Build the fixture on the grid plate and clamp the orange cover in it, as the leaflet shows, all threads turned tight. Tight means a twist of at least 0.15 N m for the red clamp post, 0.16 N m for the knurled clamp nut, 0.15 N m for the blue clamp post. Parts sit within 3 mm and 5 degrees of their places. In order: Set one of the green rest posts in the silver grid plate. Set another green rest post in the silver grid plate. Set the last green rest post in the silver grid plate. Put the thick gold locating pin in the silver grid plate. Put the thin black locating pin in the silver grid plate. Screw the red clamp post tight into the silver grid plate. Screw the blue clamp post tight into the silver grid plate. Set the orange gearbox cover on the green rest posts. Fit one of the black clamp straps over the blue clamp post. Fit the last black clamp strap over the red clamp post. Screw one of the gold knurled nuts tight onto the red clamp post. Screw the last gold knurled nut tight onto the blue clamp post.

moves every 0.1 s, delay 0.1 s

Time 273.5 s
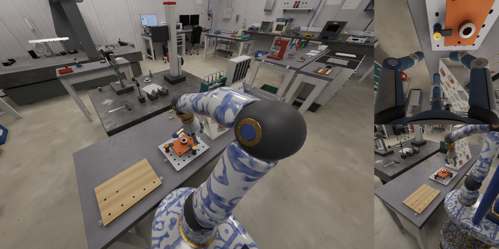C543 R510621366527594521479484597059t500462646i532519646m467519647e533534288

R500491499506460496500
R500493499506461497500
R501493499507463498500e550534487
R501494499506469498500
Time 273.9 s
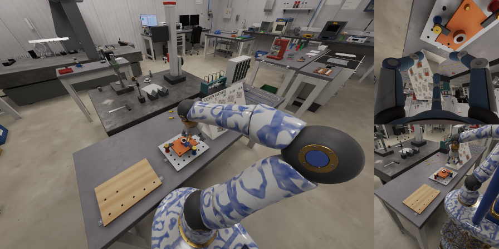C543 R510617366515590542429480568059t500462646i532519646m467519647e557544283

R500495499504478499500
R500498500502489500500
R500499500501496500500
hold
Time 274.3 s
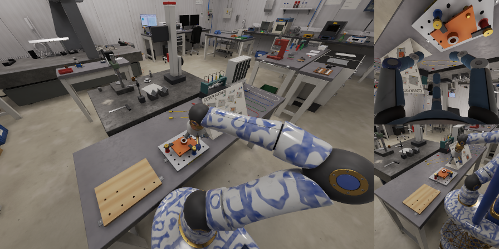C543 R510615366501587550411478539059t500462646i532519646m467519647e569555279

hold
hold
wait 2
R500501500
hold
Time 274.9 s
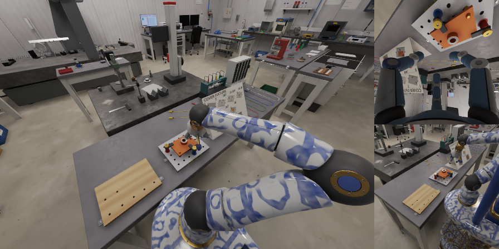C543 R510615366501586550411478539059t500462646i532519646m467519647e570555279

hold
hold
hold
hold
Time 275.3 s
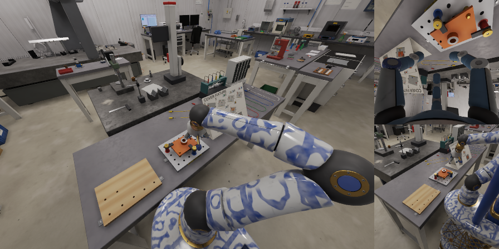C543 R510615366501586550411478539059t500462646i532519646m467519647e570555279

hold
hold
hold
hold
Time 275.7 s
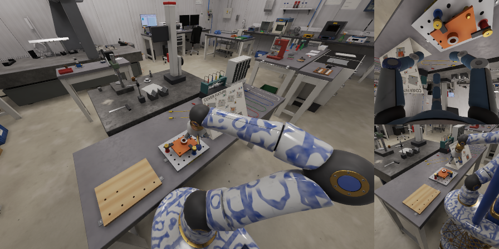C543 R510615366501586550411478539059t500462646i532519646m467519647e570555279

done
